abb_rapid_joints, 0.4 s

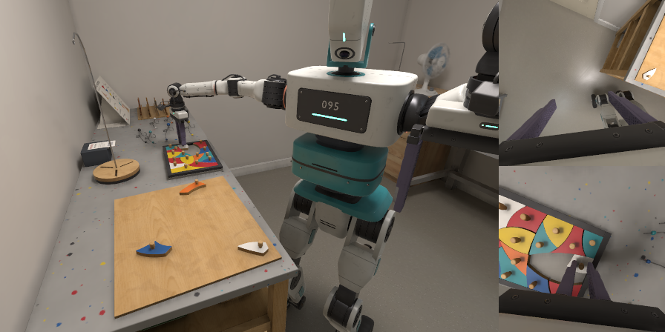R joints 103 117 -102 57 -94 86 -42, 61 -795 48, 0 0 -100, -31 -95 0, 26. L joints -23 132 38 100 129 -91 32, 409 317 310, 0 0 -100, 0 -100 0, 128. Torso joints 336. Base. Camera 850 295 573, -69 -57 -46, -63 78 -2
T_ROB_R: MoveAbsJ [102.6,117.4,-102.3,56.7,-94.3,85.7,-41.9], vmax, fine, tool0;
T_ROB_R: g_MoveTo 25.5;
T_ROB_L: MoveAbsJ [-22.5,131.6,37.8,100.3,128.7,-90.5,32.4], vmax, fine, tool0;
T_ROB_L: g_MoveTo 128.0;
Set_torso [336.5];
Set_base [0.0,0.0,0.0];

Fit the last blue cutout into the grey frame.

T_ROB_R: MoveAbsJ [97.4,119.1,-92.3,65.5,-95.2,92.0,-37.4], vmax, fine, tool0;
T_ROB_L: MoveAbsJ [-22.5,131.7,37.9,100.1,128.8,-90.7,32.3], vmax, fine, tool0;
Set_torso [335.5];
